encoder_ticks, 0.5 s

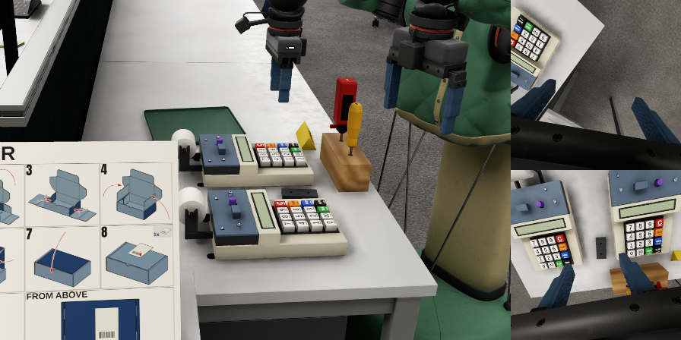R joints 110 25 -100 108 -74 83 102, 678 53 255, 1 0 -100, -37 -93 0, 64. L joints 110 67 -91 103 -79 105 -143, 715 466 354, 0 0 -100, 0 100 0, 110. Torso joints 519. Base. Camera 1479 1145 711, -51 -74 -43, -84 55 5
3304,2327,907,3273,1208,2991,3209,64,3297,2810,1017,3220,1153,3243,426,110,519,0,0,2048

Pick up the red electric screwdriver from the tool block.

3330,2387,920,3459,1220,2974,3338,64,3296,2810,1016,3219,1152,3242,426,110,519,0,0,2048
